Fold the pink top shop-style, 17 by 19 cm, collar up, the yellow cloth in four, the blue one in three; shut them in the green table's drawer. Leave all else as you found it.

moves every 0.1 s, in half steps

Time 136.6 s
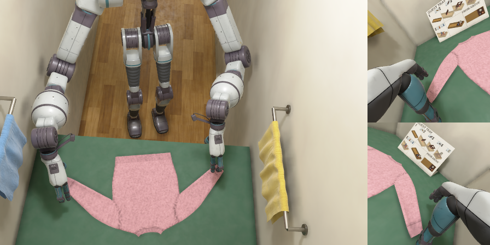C562 R410872365500600500524500403119t521486652i530630654m506630655e390850497 L570866401500600500476500597119t521513652i530370654m506370654e606846527

hold
R510494504498496498500
R524486511496490496500
R531480517492484494500
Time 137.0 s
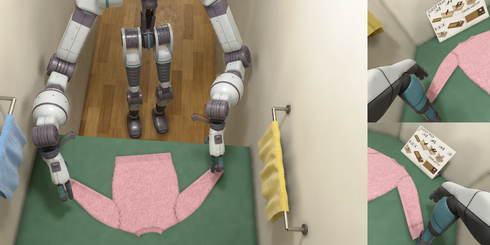C562 R413871366502600498528498404119t521486652i530630654m506630655e390851498 L570866401500600500476500597119t521513652i530370654m506370654e606846527

R537478520492482494500
R539476520492480494500
R543474520492480492500
R547474522490478490500
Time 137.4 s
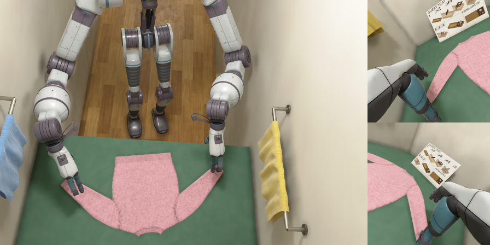C562 R422865370508599492542490410119t521486652i530630654m506630655e389852501 L570866401500600500476500597119t521513652i530370654m506370654e606846527

R551470524490476490500
R553468526490474490500
R555466526488472488500e508508510
R559466528488472488500
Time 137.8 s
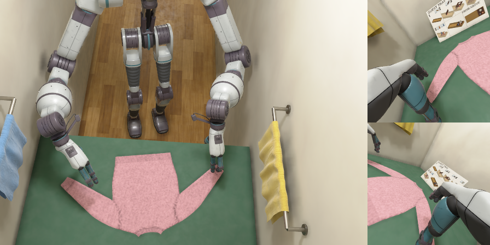C562 R435858376517597486558478422119t521486652i530630654m506630655e389853504 L570866401500600500476500597119t521513652i530370654m506370654e606846527

R561466528488472488500
R561464526488472488500
R559466526488470488500
R557466526488472488500
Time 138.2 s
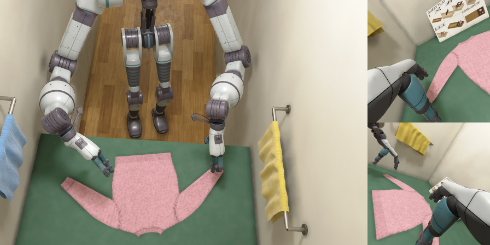C562 R448850382529594482571467438119t521486652i530630654m506630655e390854505 L570866401500600500476500597119t521513652i530370654m506370654e606846527

R555468524488474488500e516506495
R553470522490474490500e518506493
R549472520490476492500e516504491
R543474518492480492500
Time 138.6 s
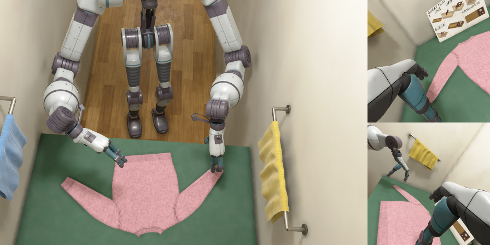C562 R460843387538590480578457455119t521486652i530630654m506630655e393855504 L570866401500600500476500597119t521513652i530370654m506370654e606846527

R539480520494480492500
R537478518492482492500
R535478515492484492500
R526486511496488494500
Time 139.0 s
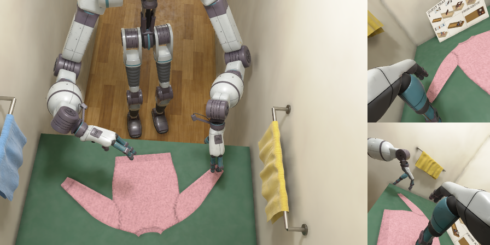C562 R468839390546587481581451467119t521486652i530630654m506630655e396855502 L570866401500600500476500597119t521513652i530370654m506370654e606846527

hold
hold
hold
hold
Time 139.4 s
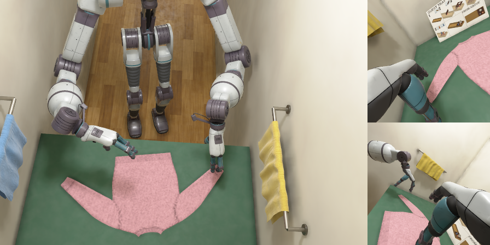C562 R468838391547587482581450468119t521486652i530630654m506630655e396855501 L570866401500600500476500597119t521513652i530370654m506370654e606846527

hold
Le474518503
Le450534504
R500500500 Le440538506
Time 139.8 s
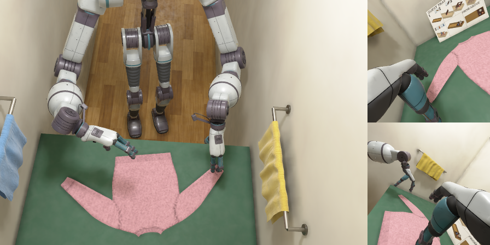C562 R469839391547587482581450468119t521486652i530630654m506630655e396855501 L570866401500600500476500597119t521513652i530370654m506370654e601850528

Le440534504
Le438530502
Le448524502
hold
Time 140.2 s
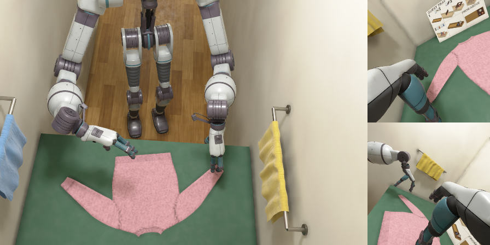C562 R468838391547587482581450468119t521486652i530630654m506630655e396855501 L570866401500600500476500597119t521513652i530370654m506370654e589856529

hold
hold
R516504509502506504500t500501501i500499501m500498500 L504504498500504500500t500499500i500501500m500502500
R529506515506512506500t500505501i500495501m500495500 L506508494500510500500t500495501i500505501m500505500
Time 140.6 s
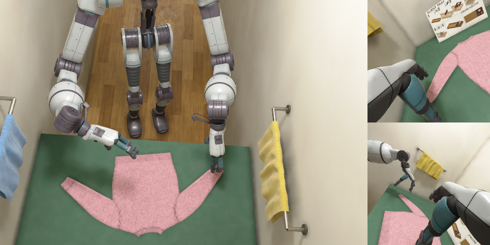C562 R470839392544588482581452465119t521487652i530629654m506629654e396855502 L571866400500600500478500598119t521513652i530372654m506371654e589856529

R537508518506516506500t500508501i500492501m500492500 L508510494500512500500t500492501i500508501m500508500
R539512518506516508500t500511501i500491500m500490500 L508510494500512500500t500490501i500510501m500510500
R543516518508518510500t500512501i500495499m500489500e527516515 L508512492500512500500t500490500i500510500m500511500
R545518518510520510500i500497498m500489500 L508512490500514500500t500489500i500510500m500511500
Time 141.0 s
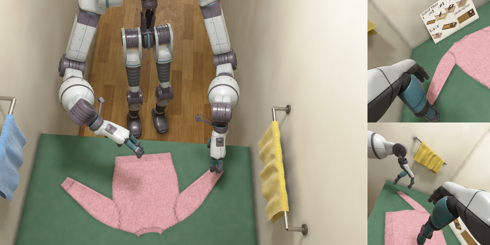C562 R478842395537591481579458454099t521498655i530616656m506619654e400858505 L572869399501600501487500599099t522502653i530383655m506382654e592855529

R547520518510522510500i500496499m500489500 L510512490500514500500t500489500i500510500m500511500
R549524518510522510500t500501498i500493499m500489500 L510514490498516502500t500489500i500510500m500511500
R553526518510524510500t500504499i500491500m500489500 L510514490498518502500t500489500i500511500m500511500
R555532516510526512500t500508500i500490500m500489500e562522512 L512514490500518500500t500489500i500510500m500511500
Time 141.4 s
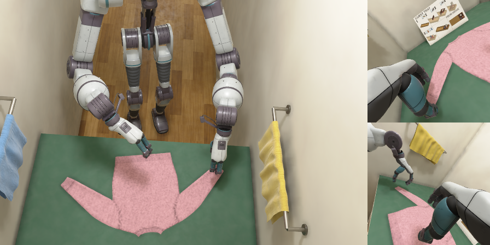C562 R489848399525595483571470436080t522505653i530608655m506603654e409862507 L574872397500600500501500600069t522487653i530398655m506397654e595853529

R557536514509526514500t500510500i500489500m500489500e570522511 L512516488500518500500t500490500i500510500m500511500
R559538514511526514500t500511500i500489500m500489500 L512518488500518500500t500491500i500511500m500511500
R559538514512528512500t500510500i500489500m500495500e560512504 L512518488500520502500t500491500i500506500m500505500
R558542512512528512500t500510500i500489500m500495500e536504493 L512516488500520502500t500493500i500506500m500505500
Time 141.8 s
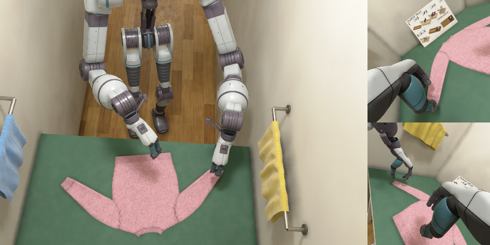C562 R502857403513598488558483420055t522518653i530594655m506592655e423866509 L577876394500600500515500599047t522475653i530409655m506408654e599851528

R554544512509526514500t500510500i500495500m500497500e525500485 L512514488498518500500t500498500m500503500
R552544510510524512500t500499500i500499500m500499500e519496479 L510516490500518500500t500502500i500502500m500501500
R550544508510524508500t500505499i500495499m500496499e515496481 L508516490500518500500t500497499i500504499m500502499
R546544504508522504500t500501500i500498500m500499500e509494480 L510512490500516500500t500499500i500501500m500501500
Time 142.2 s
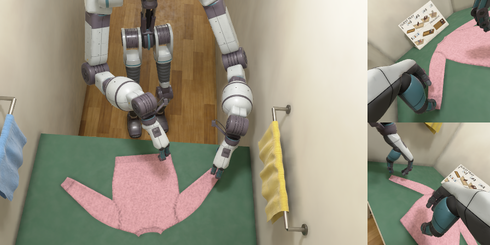C562 R512867405503600494543494410044t522523653i530588654m506588654e428865505 L579879392501600500529500596041t522473653i530413654m506411654e603848526

R542550504506518502500t500505500e507496484 L510516492500514502500i500501500
R536546499504516502500t500505500i500498500m500499500e501494480 L510512492498514502500t500496500i500502500m500501500
R534544497504516502500t501511498i500493499m500497499e511496484 L508510492500514500500t500499500i500499500m499500500
R532542495504514500500t500501500i500501500m500501500e513496484 L506510492500512500500
